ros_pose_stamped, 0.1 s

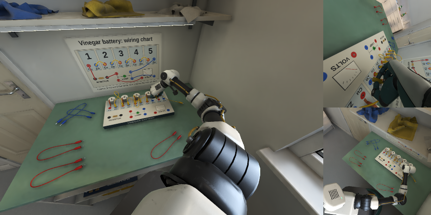R 481 -530 948, 33 -24 -91, 46 89 -7, 1, tips 19 35 105, 19 56 107, 6 45 62, -10 43 56, -22 42 51. Base. Head -50 45. Camera 52 -69 1483, 44 -54 -72, -77 -64 1
pose: {position: {x: 0.4809, y: -0.5296, z: 0.9480}, orientation: {x: 0.223, y: 0.952, z: -0.081, w: 0.191}}
gripper: {position: 0.0009}
thumb: {thumb_x: 0.0186, thumb_y: 0.0350, thumb_z: 0.1055}
index: {index_x: 0.0186, index_y: 0.0565, index_z: 0.1072}
middle: {middle_x: 0.0062, middle_y: 0.0453, middle_z: 0.0623}
ring: {ring_x: -0.0099, ring_y: 0.0434, ring_z: 0.0556}
little: {little_x: -0.0219, little_y: 0.0421, little_z: 0.0507}
base: {forward: 0.0000, left: 0.0000, turn_left: 0.000}
head: {pan: -0.881, tilt: 0.785}

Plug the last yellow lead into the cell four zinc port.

pose: {position: {x: 0.4966, y: -0.5317, z: 0.9414}, orientation: {x: 0.125, y: 0.950, z: -0.058, w: 0.279}}
gripper: {position: 0.0000}
thumb: {thumb_x: 0.0193, thumb_y: 0.0496, thumb_z: 0.0977}
index: {index_x: 0.0210, index_y: 0.0428, index_z: 0.0985}
middle: {middle_x: 0.0062, middle_y: 0.0452, middle_z: 0.0618}
ring: {ring_x: -0.0100, ring_y: 0.0437, ring_z: 0.0554}
little: {little_x: -0.0216, little_y: 0.0421, little_z: 0.0507}
base: {forward: -0.0001, left: 0.0003, turn_left: 0.000}
